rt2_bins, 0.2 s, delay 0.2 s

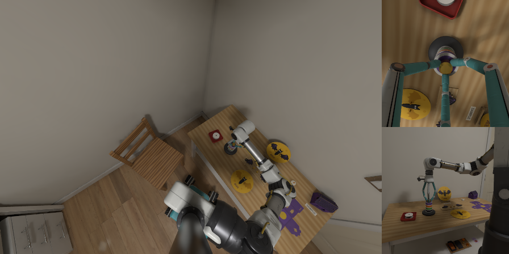R 531 -36 114, -1 0 -100, 75 -66 -1, 22, tips 0 -16 199, 16 8 199, -15 9 199. Base. Camera 30 27 1213, 36 24 -90, 54 -84 0

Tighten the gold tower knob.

0 128 128 128 128 128 77 245 128 128 128 128 129 128 128 126 127 128 128 128
